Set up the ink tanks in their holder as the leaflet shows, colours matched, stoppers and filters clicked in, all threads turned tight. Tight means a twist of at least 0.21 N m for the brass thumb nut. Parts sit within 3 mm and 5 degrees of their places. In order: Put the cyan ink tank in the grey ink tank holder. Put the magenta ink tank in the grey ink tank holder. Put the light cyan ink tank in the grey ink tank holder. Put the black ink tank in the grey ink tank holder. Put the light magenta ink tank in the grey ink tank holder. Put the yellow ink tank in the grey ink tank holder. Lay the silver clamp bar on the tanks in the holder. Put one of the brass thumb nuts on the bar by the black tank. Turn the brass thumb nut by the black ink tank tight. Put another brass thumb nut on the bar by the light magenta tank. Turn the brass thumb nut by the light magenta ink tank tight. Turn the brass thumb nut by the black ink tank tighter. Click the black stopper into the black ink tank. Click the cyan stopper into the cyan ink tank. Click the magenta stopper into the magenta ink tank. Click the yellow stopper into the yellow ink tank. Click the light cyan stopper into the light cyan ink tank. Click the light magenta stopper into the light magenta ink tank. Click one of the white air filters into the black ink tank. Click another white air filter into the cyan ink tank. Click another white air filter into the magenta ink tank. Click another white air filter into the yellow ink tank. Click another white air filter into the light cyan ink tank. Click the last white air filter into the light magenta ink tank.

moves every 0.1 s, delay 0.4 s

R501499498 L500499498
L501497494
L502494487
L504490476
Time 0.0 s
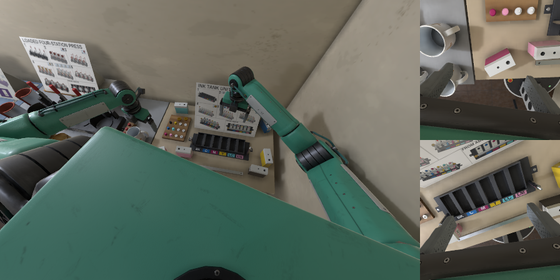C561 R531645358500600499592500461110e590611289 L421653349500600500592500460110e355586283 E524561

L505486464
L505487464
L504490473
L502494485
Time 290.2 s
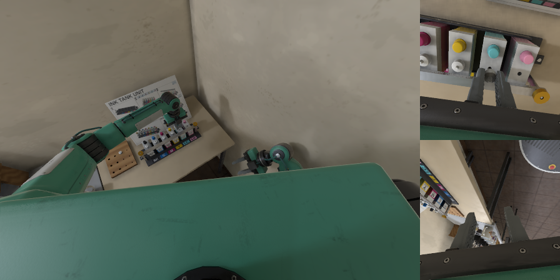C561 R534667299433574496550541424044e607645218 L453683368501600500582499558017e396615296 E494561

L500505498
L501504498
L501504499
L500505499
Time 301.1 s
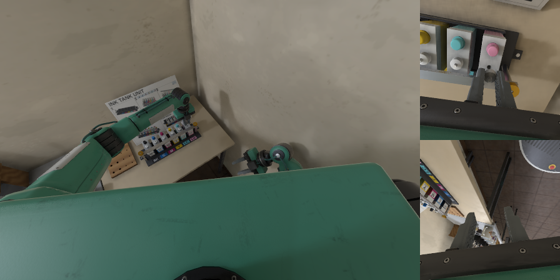C561 R534667299433574496550541424044e607645218 L465683375501600500582499558017e408615303 E494561

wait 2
L500500499
L499502499
L499504498500500501500
L500505498
L500505499
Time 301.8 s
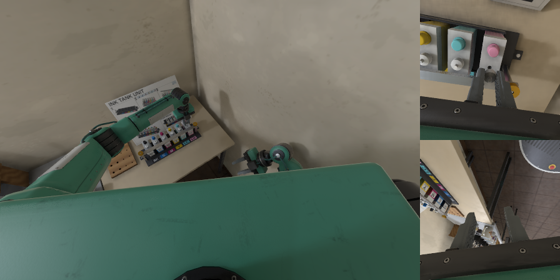C561 R534667299433574496550541424044e607645218 L465683375501600500582499558017e408615303 E494561

L499505499
L499505499
L500504499
L500504499
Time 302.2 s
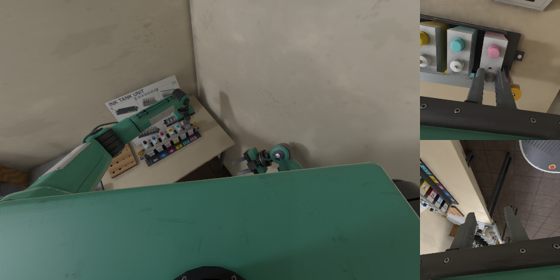C561 R534667299433574496550541424044e607645218 L465686375500600500582500558017e409615303 E494561

L500505498
L500505498
L500506499
L500508499
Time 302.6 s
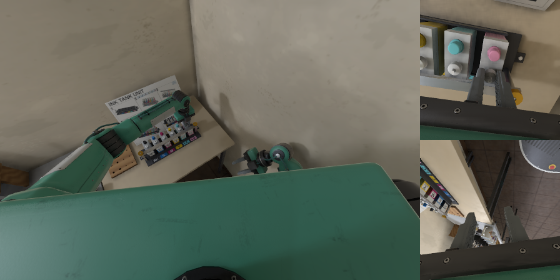C561 R534667299433574496550541424044e607645218 L465688375500600500582500558017e410616302 E494561

L500500500
L500499499
hold
hold
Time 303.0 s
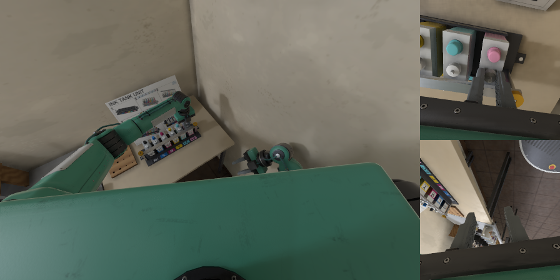C561 R534667299433574496550541424044e607645219 L464689376500600500582500558017e411616303 E494561

hold
hold
hold
L500498499
